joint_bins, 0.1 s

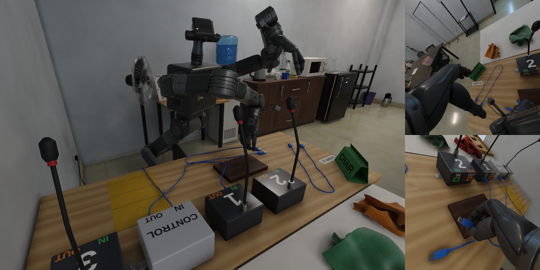R joints 106 13 -113 105 -96 104 -8, 438 -99 832, 9 1 -100, 16 -99 1, 9, tips 15 34 124, 22 59 126, 4 57 125, -13 54 122, -28 54 109. L joints 116 7 -63 81 67 -111 66, 504 -24 1174, 0 0 -100, -100 0 0, 96, tips 15 12 123, 21 -106 124, 4 -106 125, -13 -107 122, -28 -104 102. Torso joints 219. Base. Camera 737 -928 1269, -53 74 -40, 81 58 0

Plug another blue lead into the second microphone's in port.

128 132 126 119 134 128 129 0 128 128 128 128 128 128 128 128 128 128 128 128 128 128 128 128 128 128 128 128 128 128 255 128 128 128 128 128 128 128 128 128 128 128 128 128 128 128 128 128 128 128
